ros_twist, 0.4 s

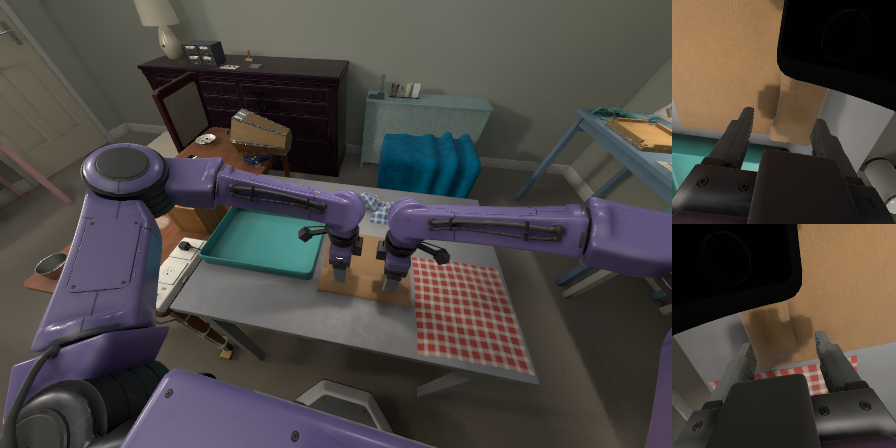R 442 -51 67, 0 0 -100, 100 3 0, 70. L 438 75 67, 0 -1 -100, -100 -4 0, 68. Base. Camera 127 18 591, 64 15 -75, 23 -97 0

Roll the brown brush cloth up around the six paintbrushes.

right_twist: {linear: {x: -0.052, y: -0.070, z: -0.005}, angular: {x: 0.00, y: -0.01, z: 0.00}}
right_gripper: {position: 0.064}
left_twist: {linear: {x: -0.054, y: 0.065, z: -0.003}, angular: {x: 0.01, y: 0.00, z: 0.00}}
left_gripper: {position: 0.063}
cmd_vel: {linear: {x: 0.000, y: 0.000}, angular: {z: 0.000}}
